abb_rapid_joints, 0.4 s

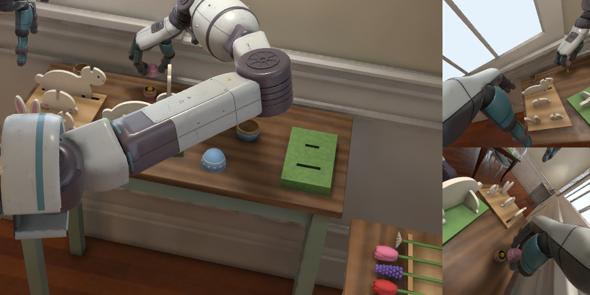R joints -30 111 61 88 133 -62 -83, 761 -442 98, 22 -2 -98, 9 100 0, 26, tips 22 35 153, 34 81 154, 9 82 154. L joints 146 19 -81 118 77 -98 93, 596 -128 283, 0 0 -100, -100 7 0, 119, tips 22 14 152, 30 -130 154, 6 -130 154. Torso joints 278. Base. Camera -880 -335 1170, 76 -15 -64, -14 -99 7
T_ROB_R: MoveAbsJ [-29.6,111.2,60.8,88.1,132.5,-62.2,-83.0], vmax, fine, tool0;
T_ROB_R: g_MoveTo 25.9;
T_ROB_R: Set_thumb [21.6,35.0,152.6];
T_ROB_R: Set_index [33.6,81.1,154.4];
T_ROB_R: Set_middle [9.3,81.6,154.1];
T_ROB_L: MoveAbsJ [145.7,19.5,-80.7,118.1,76.6,-98.0,92.7], vmax, fine, tool0;
T_ROB_L: g_MoveTo 119.0;
T_ROB_L: Set_thumb [21.5,13.5,151.9];
T_ROB_L: Set_index [29.9,-129.7,153.6];
T_ROB_L: Set_middle [5.8,-130.2,154.5];
Set_torso [277.7];
Set_base [0.0,0.0,0.0];

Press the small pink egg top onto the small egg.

T_ROB_R: MoveAbsJ [-30.3,111.6,60.8,88.3,132.9,-61.0,-83.8], vmax, fine, tool0;
T_ROB_R: g_MoveTo 11.2;
T_ROB_R: Set_thumb [21.6,40.0,151.6];
T_ROB_R: Set_index [32.9,77.7,154.0];
T_ROB_R: Set_middle [9.1,78.5,153.1];
Set_base [-0.1,0.0,0.0];
